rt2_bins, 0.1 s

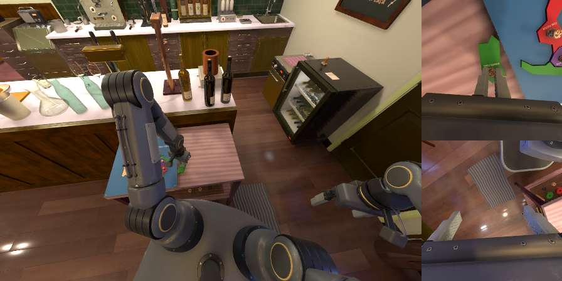R 236 -330 287, 0 0 -100, 0 100 0, 110. L 357 284 28, 0 0 -100, 12 99 0, 10. Base. Camera 42 20 766, 56 16 -81, 28 -96 0

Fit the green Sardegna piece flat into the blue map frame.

0 128 128 128 128 128 128 0 128 128 131 128 128 128 241 128 128 128
